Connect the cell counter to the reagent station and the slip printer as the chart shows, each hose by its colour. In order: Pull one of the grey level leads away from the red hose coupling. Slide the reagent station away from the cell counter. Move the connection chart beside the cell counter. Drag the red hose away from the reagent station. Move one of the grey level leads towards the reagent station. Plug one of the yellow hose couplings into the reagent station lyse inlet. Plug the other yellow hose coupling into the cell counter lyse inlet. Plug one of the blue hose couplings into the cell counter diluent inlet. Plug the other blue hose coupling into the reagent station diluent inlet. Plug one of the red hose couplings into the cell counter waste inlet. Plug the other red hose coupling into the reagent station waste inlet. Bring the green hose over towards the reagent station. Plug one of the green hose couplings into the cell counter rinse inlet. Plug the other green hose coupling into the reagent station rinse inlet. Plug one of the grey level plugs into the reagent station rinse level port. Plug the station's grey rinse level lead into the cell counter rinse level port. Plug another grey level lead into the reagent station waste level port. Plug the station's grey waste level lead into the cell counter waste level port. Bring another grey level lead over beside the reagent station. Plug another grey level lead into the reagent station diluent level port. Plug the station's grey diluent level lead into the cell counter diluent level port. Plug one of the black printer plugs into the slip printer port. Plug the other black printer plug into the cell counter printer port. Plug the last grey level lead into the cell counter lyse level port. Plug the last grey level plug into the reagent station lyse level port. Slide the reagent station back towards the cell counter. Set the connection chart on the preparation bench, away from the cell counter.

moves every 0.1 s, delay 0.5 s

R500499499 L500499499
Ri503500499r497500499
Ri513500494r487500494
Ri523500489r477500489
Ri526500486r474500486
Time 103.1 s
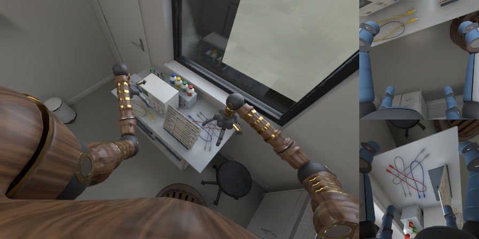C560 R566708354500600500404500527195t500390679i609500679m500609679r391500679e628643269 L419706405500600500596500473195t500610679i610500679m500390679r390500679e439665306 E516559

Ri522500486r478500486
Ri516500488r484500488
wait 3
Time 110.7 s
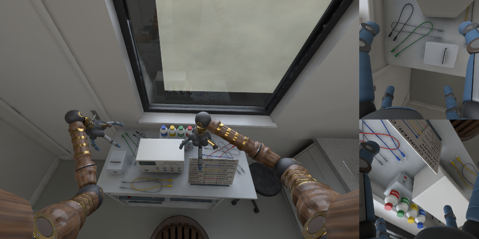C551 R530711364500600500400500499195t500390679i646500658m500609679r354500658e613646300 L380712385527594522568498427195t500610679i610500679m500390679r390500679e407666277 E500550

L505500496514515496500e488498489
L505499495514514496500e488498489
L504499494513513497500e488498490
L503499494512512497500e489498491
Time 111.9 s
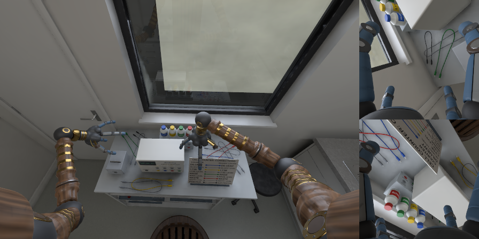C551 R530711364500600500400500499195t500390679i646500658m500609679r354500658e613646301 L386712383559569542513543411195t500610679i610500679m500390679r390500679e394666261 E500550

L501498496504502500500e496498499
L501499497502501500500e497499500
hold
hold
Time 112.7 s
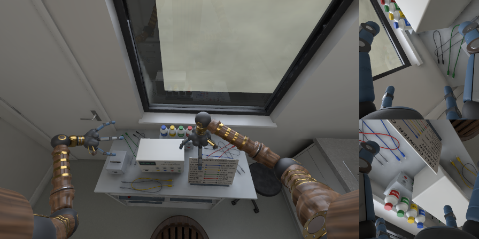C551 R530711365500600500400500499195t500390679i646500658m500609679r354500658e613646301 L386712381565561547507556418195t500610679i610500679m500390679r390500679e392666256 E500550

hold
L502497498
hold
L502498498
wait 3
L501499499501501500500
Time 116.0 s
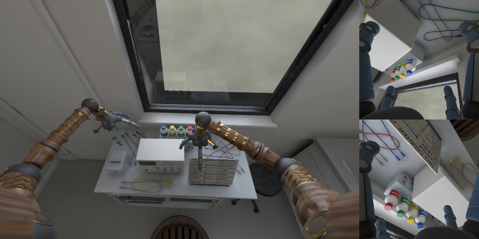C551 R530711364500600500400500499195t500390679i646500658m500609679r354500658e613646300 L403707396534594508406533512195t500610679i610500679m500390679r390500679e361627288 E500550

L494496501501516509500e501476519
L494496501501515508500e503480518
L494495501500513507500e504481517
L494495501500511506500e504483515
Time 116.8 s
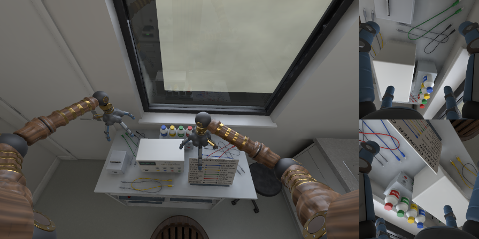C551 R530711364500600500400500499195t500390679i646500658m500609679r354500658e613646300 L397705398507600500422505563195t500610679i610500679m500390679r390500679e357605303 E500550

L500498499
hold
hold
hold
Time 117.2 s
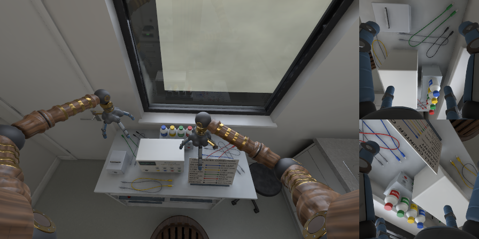C551 R530711364500600500400500499195t500390679i646500658m500609679r354500658e613646300 L394704399501600500430501571195t500610679i610500679m500390679r390500679e357599306 E500550

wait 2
Re499501504 Le503501504
hold
R501498499e499505504 L502498498500500501500e502504504
Re499507505 Le501506503
Re500508505 Le501507503
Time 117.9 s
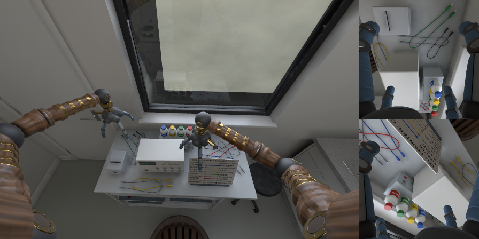C551 R530711364500600500400500499195t500390679i646500658m500609679r354500658e613646300 L394704399501600500431501572195t500610679i610500679m500390679r390500679e358599306 E500550

Re500507506 Le501506503
Re500508506 L501498499e501507503
Re500509506 Le500508503
Re500510507 Le500508503
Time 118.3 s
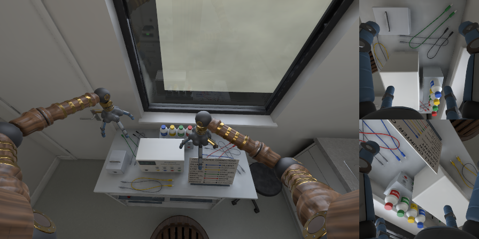C551 R530708364500600500400500499195t500390679i646500658m500609679r354500658e613646301 L394701399500600500431500572195t500610679i610500679m500390679r390500679e357597306 E500550

Re500511507 Le500509503
Re500512508 Le500510503
R501499498e500513508 Le499510503
Re499513509 Le499510503
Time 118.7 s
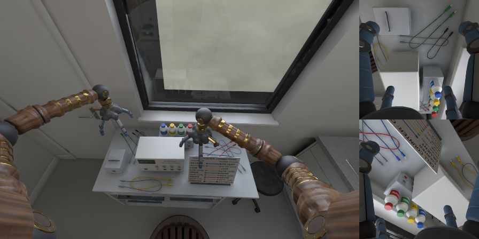C551 R530702364500600500400500500195t500390679i646500658m500609679r354500658e614644302 L394695399500600500431500572195t500610679i610500679m500390679r390500679e356594306 E500550

Re499513509 Le500510503
Re499513509 Le500511503
Re499513509 Le500511503
Re499513509 Le500511503
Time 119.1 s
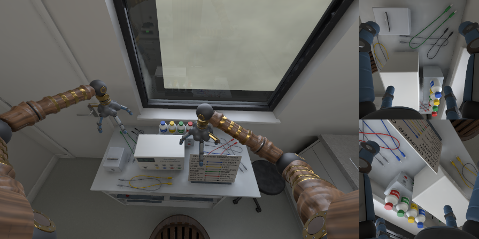C551 R530694364500600500400500500195t500390679i646500658m500609679r354500658e614642305 L394687399500600500431500572195t500610679i610500679m500390679r390500679e354589306 E500550

Re499512510 Le500511503
Re499512510 Le501511503
Re498512509 Le501511503
Re498512509 Le501511503
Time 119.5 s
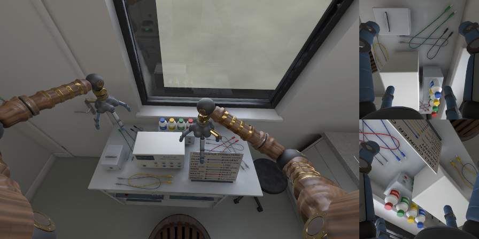C551 R530685364500600500400500500195t500390679i646500658m500609679r354500658e615639308 L394678399500600500431500572195t500610679i610500679m500390679r390500679e352585305 E500550

Re498512510 Le501511503
Re498512510 Le501511503
Re498511510 Le501511503
Re498511510 Le502511503
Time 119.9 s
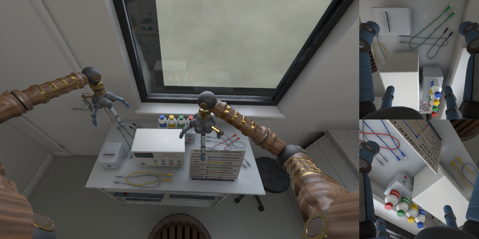C551 R530676364500600500400500500195t500390679i646500658m500609679r354500658e615636311 L394669399500600500431500572195t500610679i610500679m500390679r390500679e351580305 E500550

Re499509510 Le502511503
Re502505511 Le502511503
Re503502512 Le502511503
R502500499e503502512 Le502511504
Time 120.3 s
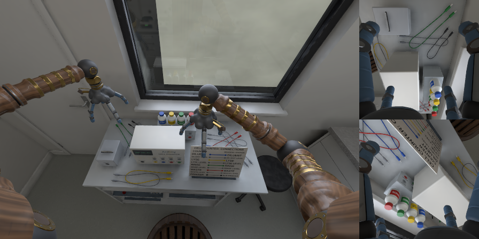C551 R530667364500600500400500500195t500390679i646500658m500609679r354500658e614632314 L394660399500600500431500572195t500610679i610500679m500390679r390500679e350575305 E500550

Re502503511 Le502511504
R501500499e502503511 Le502510504
Re501502509 L501499499e503509504
Re501502507 Le503508504
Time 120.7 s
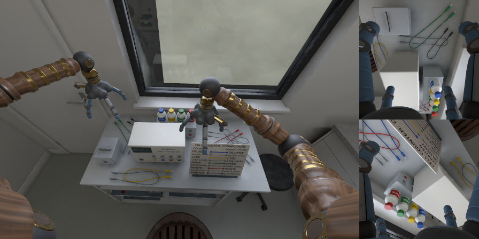C551 R530658364500600500400500499195t500390679i646500658m500609679r354500658e615627319 L394651399500600500431500572195t500610679i610500679m500390679r390500679e350570304 E500550

Re501501506 Le503507504
Re501501505 Le503507504
Re500501504 Le503506504
Re500501504 L501500498e503505504
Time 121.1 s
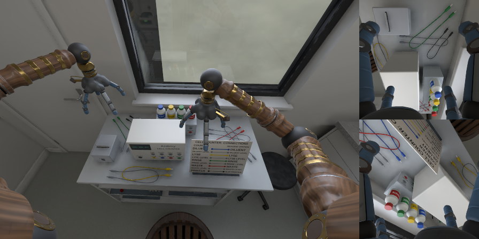C551 R530650364500600500400500500195t500390679i646500658m500609679r354500658e617620323 L394642399500600500431500572195t500610679i610500679m500390679r390500679e350566304 E500550

hold
hold
hold
L502500499
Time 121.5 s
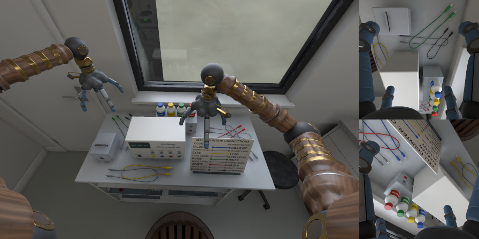C551 R530645364500600500400500499195t500390679i646500658m500609679r354500658e617616325 L394638400500600500431500572195t500610679i610500679m500390679r390500679e350563304 E500550

hold
hold
R514503500t500502500m500499500e516487497 L505502501500500498500t500498500i498500500m500502500r502500500
R528505502500499500500t500508500m500493500e535472491 L510504505500500496500t500493500i493500500m500507500r507500500
R543506504500498500500t500512500m500488500e547462483 L516506508500500494500t500488500i488500500m500512500r512500500
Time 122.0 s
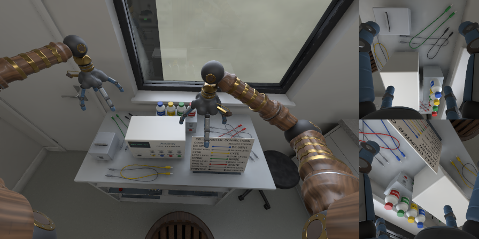C551 R530644364500600500400500499195t500390679i646500658m500609679r354500658e617615325 L394637400500600500431500572195t500610679i610500679m500390679r390500679e350563304 E500550

R553508504t500511500m500489500e550454477 L519507510500500492500t500489500i489500500m500511500r511500500
R556509505500498501500t500508500m500489500e548450473 L519509511500500490500t500492500i489500500m500511500r511500500
R556510506500498501500t500506500m500489500e539462471 L518509511500500489500t500495500i489500500m500511500r511500500
R554512507500498500500t500505500m500489500e530484470 L517509510500500489500t500495500i489500500m500511500r511500500
R552514508500497500500t500505500m500489500e523499471 L516509510501500489500t500494500i489500500m500511500r511500500
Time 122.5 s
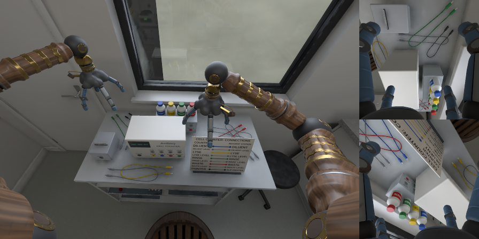C551 R538645365501600500400501498190t500396679i646500658m500605679r354500658e631604321 L397638401504600499431503572190t500605679i605500679m500395679r395500679e351565306 E500550

R552516510500497500500t500507500m500489500e518504473 L516509510501500489500t500493500i489500500m500511500r511500500
R552518511500498500500t500507500m500489500e514505476 L516509510500500489500t500492500i489500500m500511500r511500500
R550520511500498500500t500508500m500489500e511505480 L516509510500499489500t500492500i489500500m500511500r511500500
R549520512501497499500t500508500m500489500 L516508510500499489500t500491500i488500500m500512500r512500500
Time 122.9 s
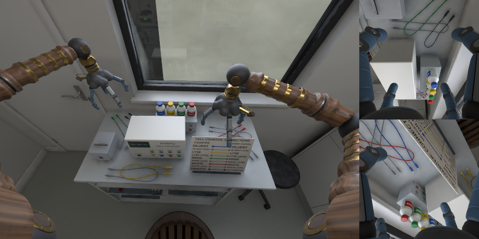C551 R561650368500600500400500495164t500407679i646500658m500591679r354500658e648589308 L404642407519598499433514572165t500594679i591500679m500409679r409500679e353573310 E500550

R549521513501497499500t500508500m500489500 L516508509500500489500t500491500i488500500m500512500r512500500
R548521514501497499500t500508500m500488500 L516509509500500489500t500491500i488500500m500512500r512500500
R547522514501497499500t500508500m500488500 L517510510500500489500t500491500i488500500m500512500r512500500
R547523514501498500500t500508500m500488500e499513494 L518510511500500489500t500490500i488500500m500512500r512500500
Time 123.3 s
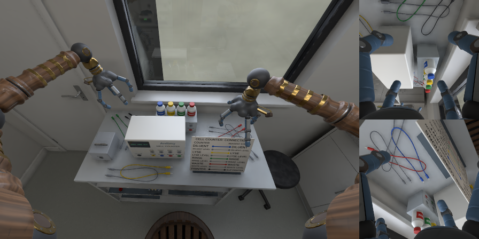C551 R583658374499600499400499491143t500415679i646500658m500578679r354500658e656591296 L412646412535594499436525572143t500585679i578500679m500422679r422500679e357582312 E500550

R546524514501498500500t500510500m500487500 L518510511500500490500t500489500i488500500m500512500r512500500
R546525515501497499500t500511500m500487500 L517509510500499491500t500488500i487500500m500513500r513500500
R545525516t500512500m500487496 L513507508501499494500t500488500i494500500m500506500r506500500
R543526517501498499500t500512500m500487490 L508505505501500496500t500487500i494500500m500506500r506500500
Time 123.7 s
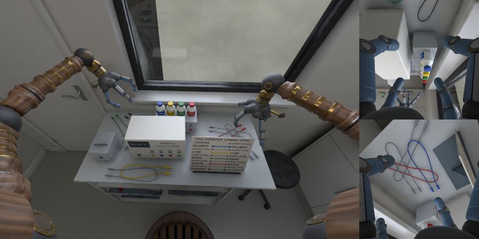C551 R605667380500600499401500485120t500425679i646500658m500565679r354500658e659594289 L420650417550586498441536572118t500574679i564500679m500436679r436500679e362590316 E500550

R540529518501498499500t500513499m500488487e490507515 L504501502t500487500i496500500m500504500r504500500
R532531520501498499500t500513498m500488488 L501500499t500495499i491500498m500509498r509500498
R506532520501498499500t500513493m500489492 Lt500482493i470500488m500530488r530500488
R481532518501498499500t500511490m500489496 Lt500498499i498500499m500502499r502500499
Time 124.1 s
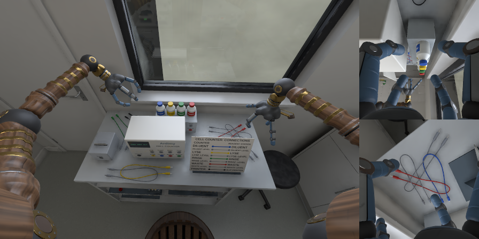C551 R626679387499600499402499481093t500437679i646500658m500550679r354500658e658599288 L427654422562578498446545572091t500561679i550500679m500450679r450500679e368597319 E500550

R477529511t500510489m500493499 Lt500485496i485500494m500515494r515500494
R486523504t500512490m500494500 Lt500505504i516500506m500484506r484500506
R494513500t500511494m500496500
Lt500508503
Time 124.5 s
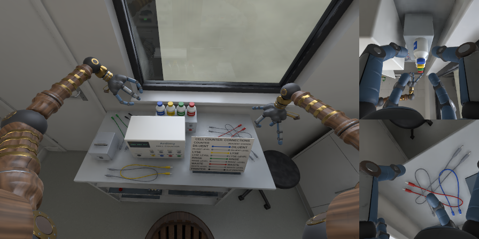C551 R641692396499600499402499478061t500453678i646500658m500534665r354500658e652603295 L429655423564577498448545572071t500548679i542500678m500457678r457500678e369598320 E500550

Rt500505499
Rt500504500
Rt500504500
Rt500498499i499500500m500497498r501500500
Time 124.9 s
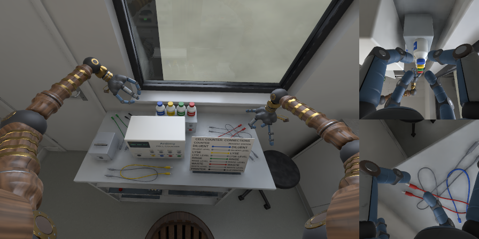C551 R635704400500600499403499477037t500468665i646500658m500525663r354500658e648609298 L429655423564577498448545572054t500539677i534500676m500466676r466500676e369598319 E500550

R498498499t500502500i500500499m500500499r500500499 L498499499e504496505
Ri501500499m500501500r499500499 L498499499
Rt500503500m500501501 L498499499
hold
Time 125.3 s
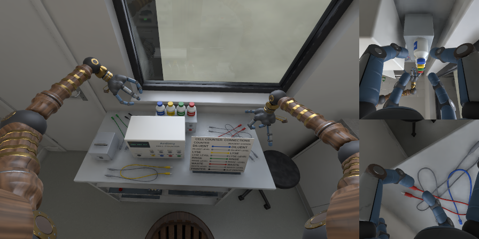C551 R634705400500600500403500477028t500475663i646500658m500523663r354500658e647609299 L429655423564577499448545572069t500545679i544500679m500456679r456500679e369598320 E500550

hold
R499503499 L501509498
R499507499e495501506 L501521498
R498511499 L501534498
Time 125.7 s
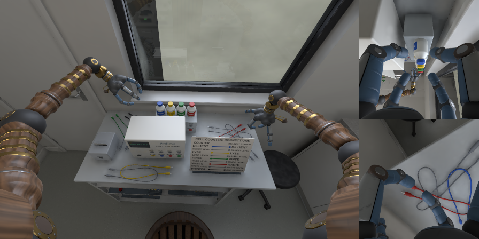C551 R634705400500600500403500477026t500476663i645500658m500522662r355500658e647609298 L429655423564577499448545572069t500545679i544500679m500456679r456500679e369597320 E500550

R499513499 L500543498e515518505
R498517499 L501547498e517519506
R498520499 L502547498e520519507
R498522499501501499500 L502547498500499500500e522519507
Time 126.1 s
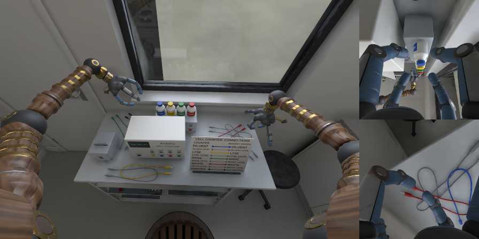C551 R634706400500600500403500477025t500477663i646500657m500523663r354500657e647609299 L429660423564577498448545572069t500545679i544500679m500456679r456500679e370599320 E500550

R499523498 L502547498e524518508
R499522498 L503547497e527518510
R499520499500500500500 L505546498e531516512
R499516499 L510544498
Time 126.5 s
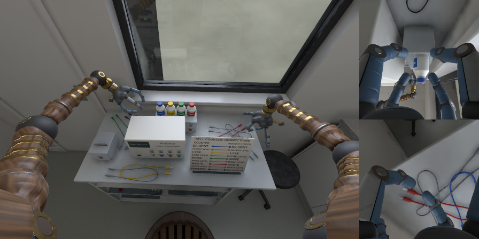C551 R633714400500600500403500477025t500477663i646500657m500522663r354500657e644612300 L430680423564576498448546572069t500545679i544500679m500456679r456500679e376608321 E500550

R500512499 L514540498
R500509499 L515529498
R499507499 L513517497
R499503499 L507506497
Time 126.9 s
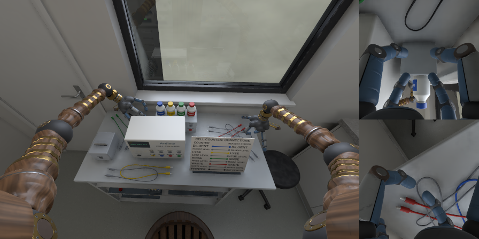C551 R633724400500600500403500478025t500477663i646500657m500522663r354500657e641617301 L431701423565576498448546572069t500545679i544500679m500456679r456500679e385616324 E500550

R499502498m500501501 L502501498
hold
Rt500499501
hold
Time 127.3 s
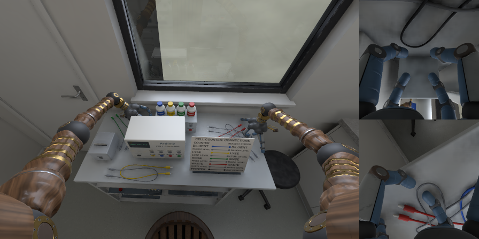C551 R633729400500600500403500478025t500478662i646500657m500522662r354500657e638619302 L437715422565576498448546572069t500545679i544500679m500456679r456500679e396621326 E500550

Rt500499502m500502502
L501498497
hold
hold
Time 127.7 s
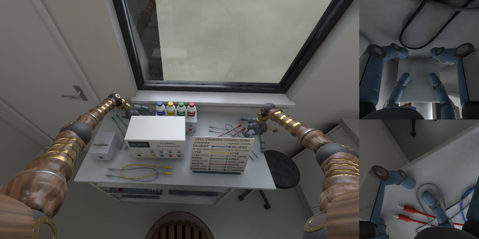C551 R633729400500600500403500478024t500478662i646500657m500522662r354500657e638619302 L438716423564576498447546572069t500545679i544500679m500456679r456500679e396621327 E500550

Rt500498502m500503502 L500498498
Rm500503503
hold
Rt500504501m500497501
Rm500496501
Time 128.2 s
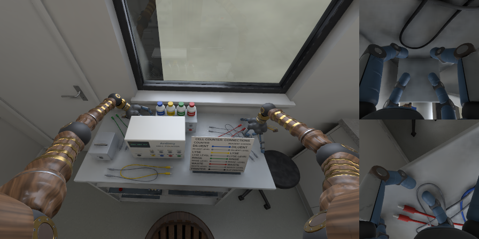C551 R633729400500600500403500478024t500478662i646500657m500522662r354500657e639619302 L438715423564577499447546572069t500545679i544500679m500456679r456500679e396622326 E500550

hold
Rt500504501m500496501
Rt500504501m500496501
Rt500504501m500496501
Rt500504501m500496501
Rt500504501m500496501
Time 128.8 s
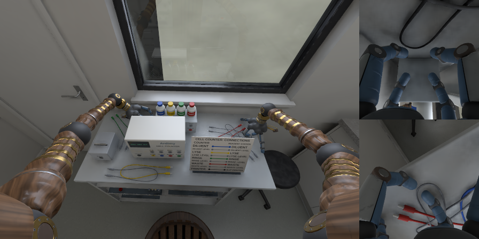C551 R633729400500600500403500478017t500482662i646500657m500519662r354500657e639619302 L438715423564576499447546572069t500545679i544500679m500456679r456500679e396621326 E500550

Rt500504501m500496501
Rt500504501m500496501
Rt500504501m500496501
Rt500504501m500496501
